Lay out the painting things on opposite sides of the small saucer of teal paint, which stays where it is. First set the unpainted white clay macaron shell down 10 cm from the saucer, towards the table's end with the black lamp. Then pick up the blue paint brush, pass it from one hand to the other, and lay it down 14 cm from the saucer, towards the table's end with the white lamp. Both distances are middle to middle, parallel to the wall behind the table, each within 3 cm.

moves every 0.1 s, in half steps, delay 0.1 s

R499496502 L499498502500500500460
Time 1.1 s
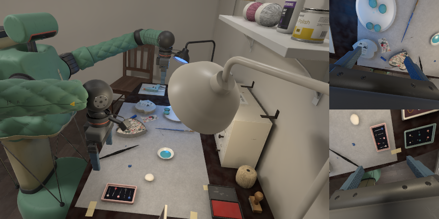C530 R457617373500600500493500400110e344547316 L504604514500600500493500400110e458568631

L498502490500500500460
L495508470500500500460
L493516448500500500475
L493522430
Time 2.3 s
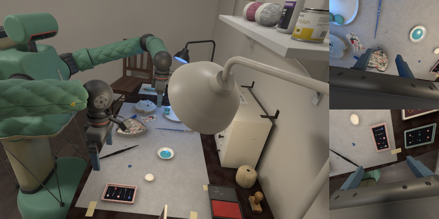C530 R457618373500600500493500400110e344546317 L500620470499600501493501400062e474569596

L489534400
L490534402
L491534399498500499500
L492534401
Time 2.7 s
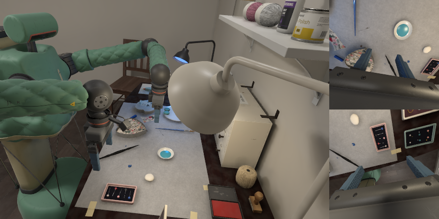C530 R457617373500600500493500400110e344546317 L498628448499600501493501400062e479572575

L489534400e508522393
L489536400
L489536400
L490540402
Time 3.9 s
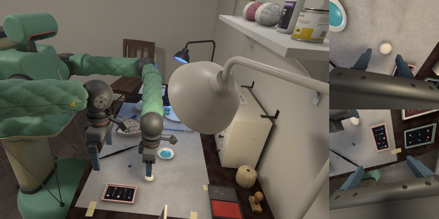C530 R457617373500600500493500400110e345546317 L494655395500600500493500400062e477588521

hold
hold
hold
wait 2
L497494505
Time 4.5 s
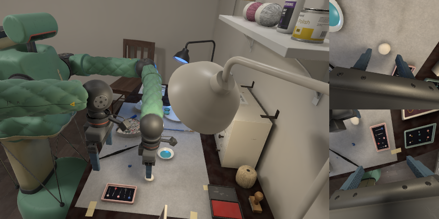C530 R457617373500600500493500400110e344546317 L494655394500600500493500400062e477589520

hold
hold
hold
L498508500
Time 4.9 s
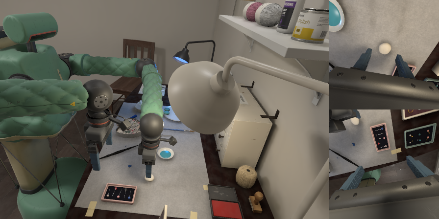C530 R457617373500600500493500400110e345546317 L494655395500600500493500400062e477589521

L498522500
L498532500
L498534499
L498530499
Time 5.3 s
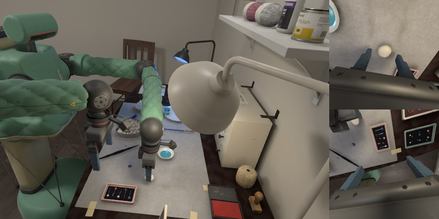C530 R457617373500600500493500400110e345546317 L494661395500600500493500400062e477591520

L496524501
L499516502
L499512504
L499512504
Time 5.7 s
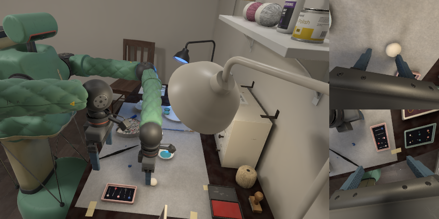C530 R457617373500600500493500400110e345546317 L494664394500600499493499400062e477594520

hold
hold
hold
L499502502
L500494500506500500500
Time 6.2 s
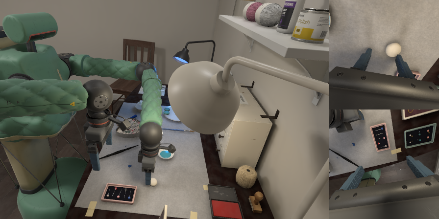C530 R457617373500600500493500400110e345546317 L494664394500600498493498400062e478595520

L508486490
L514482482504500501500
L515484478
L510490483502500500500
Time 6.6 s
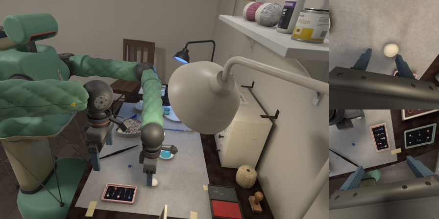C530 R457618373500600500493500400110e345546317 L496663392500600501493501400062e476594516

L506494490502500500500
hold
hold
hold
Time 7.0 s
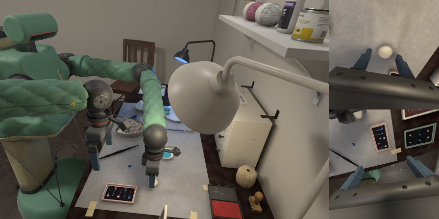C530 R457617373500600500493500400110e345546317 L498662389499600502493502400062e475594512

hold
hold
L496496501
hold
L498496500
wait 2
L500510500498500499500
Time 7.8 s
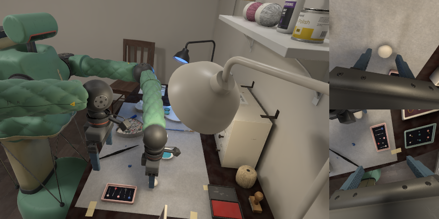C530 R457617373500600500493500400110e345546317 L497662389500600502493502400062e475594512

L500522500496500499500
L500522502
L500510502
hold
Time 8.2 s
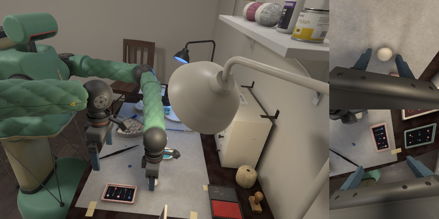C530 R457617373500600500493500400110e345546317 L498666388500600500493500400062e475596513

L498498500
Le494504485
hold
hold
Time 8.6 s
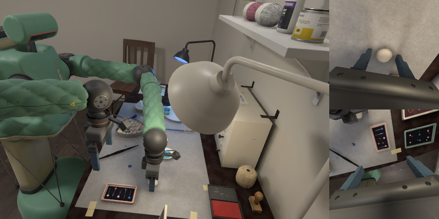C530 R457617373500600500493500400110e345546317 L498666388500600500493500400062e475596512

L499496502500500500472
hold
hold
hold
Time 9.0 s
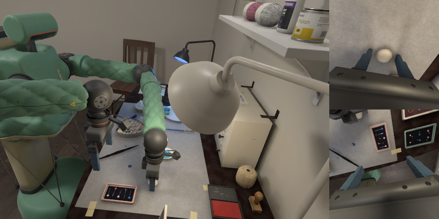C530 R457617373500600500493500400110e345546317 L498666388500600500493500400059e475595512

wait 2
L497494503500500500496
L497484503
L497474505
L498464515
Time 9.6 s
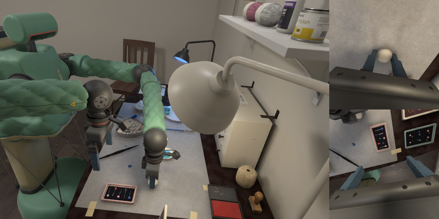C530 R457617373500600500493500400110e345546317 L498665388500600500493500400037e475595513

L496458532
L493462555
L488472577
L487480594
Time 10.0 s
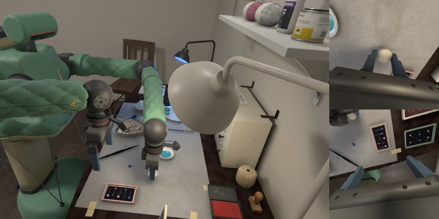C530 R457617373500600500493500400110e345545317 L497658395500600500493500400037e477590520

L486486607
L489494610
L492498609
L501498611
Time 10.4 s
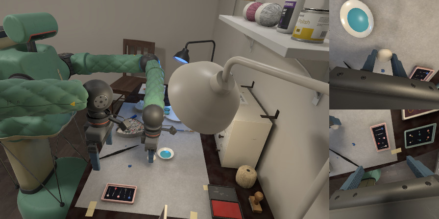C530 R457617373500600500493500400110e344546317 L495656415500600500493500400037e481587541

L511498609e505500592
L528498602e501500584
L544498600
R498496500 L555502589
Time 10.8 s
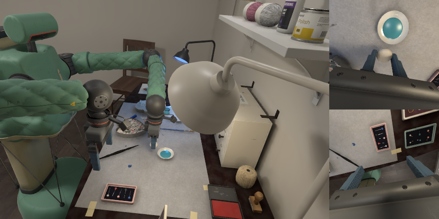C530 R457617373500600500493500400110e344546317 L497656438500600500493500400037e483586563

L560508574500500500500
L553520557
L539532542
L520538524
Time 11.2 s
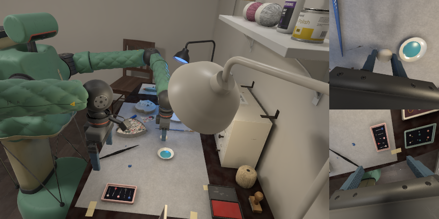C530 R457617373500600500493500400110e344546317 L509658454500600500493500400037e482588577

L509534512
L501522504
L499510502
L498502500
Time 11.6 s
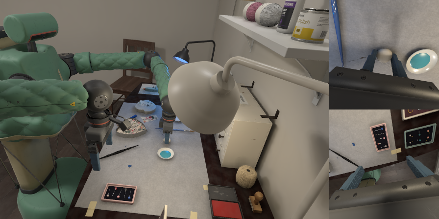C530 R457617373500600500493500400110e344546317 L513666457500600500493500400037e482592579

hold
hold
hold
L499496502500500500515
hold
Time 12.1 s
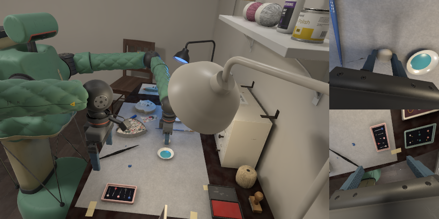C530 R457617373500600500493500400110e344546317 L513666457500600500493500400037e482593579

hold
hold
L499490502
L499476504
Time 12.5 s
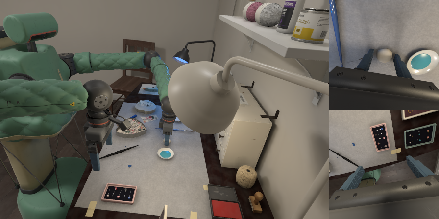C530 R457617373500600500493500400110e344546317 L513666457500600500493500400052e482593578

L504458507
L507442513e497474503
L519438528
L537444548
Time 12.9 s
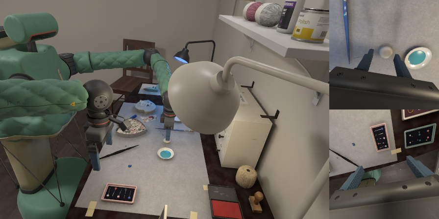C530 R457617373500600500493500400110e344546317 L514657459500600500493500400052e481589580

L552466567
L558486576
L558504574
L549512562
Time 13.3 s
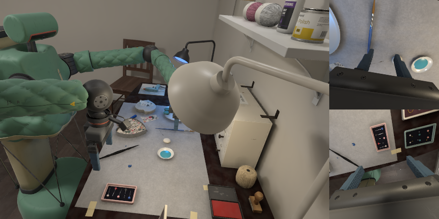C530 R457617373500600500493500400110e344546317 L525652472500600500493500400052e479586589

L537516550500500498500
L523514535
L514510523
L507504511
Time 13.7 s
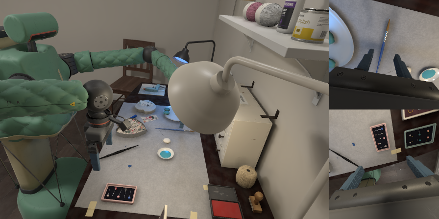C530 R457617373500600500493500400110e344546316 L532655481500600500493500400052e478589596

hold
hold
hold
L496508501500500500480e503506489
L496520501e505510486
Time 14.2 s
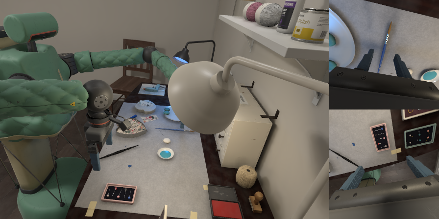C530 R457617373500600500493500400110e344546316 L534656482500600500493500400052e478589596

L498530500
L499534502
L499530502
L499520502
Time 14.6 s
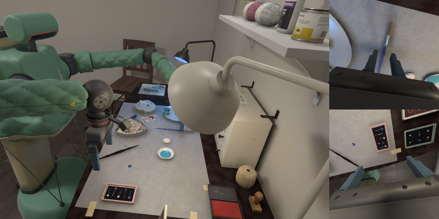C530 R457617373500600500493500400110e344546316 L533662482500600500493500400032e478591596

L498512500
L498506500
L498502500
hold
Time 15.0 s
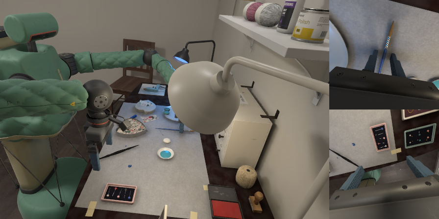C530 R457617373500600500493500400110e344546316 L533666482500600500493500400032e479593596

hold
hold
R502500508500500498460 L499496502500500500468
R508502515499498496460
R513504519499498496460
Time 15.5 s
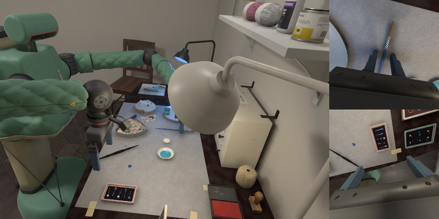C530 R457618373500600500493500400110e344546317 L533666482500600500493500400032e479594596

R518508522500498494460
R521510528500498492460
R525512533499496490476 L498496500
R527512534501496489500 L498486499
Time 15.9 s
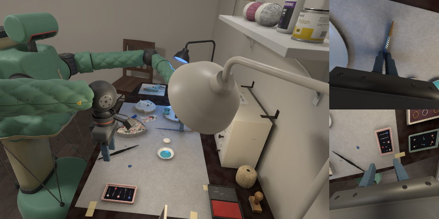C530 R461620377505600500495500400035e349544318 L533666482500600500493500400008e479594596

R530512536501496487500 L497474495
R530512536501494487500 L494456483
R530512536500494485500 L490444469500498500500
R529512534500496485500 L484440446500496502500
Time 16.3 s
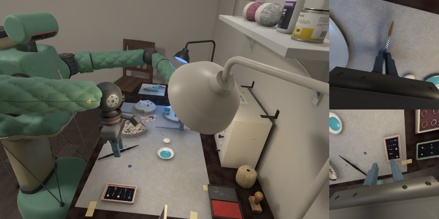C530 R468623385513599501498501400032e355541320 L533662480500600500493500400008e479591594

R530512536500496485500 L478444423500494502500
R530512536500494485500 L474458404500494500500e516486407
R530514536500494485500 L474474397498492500500e514492401
R530514536500494485500 L473486391498492500500e512498394
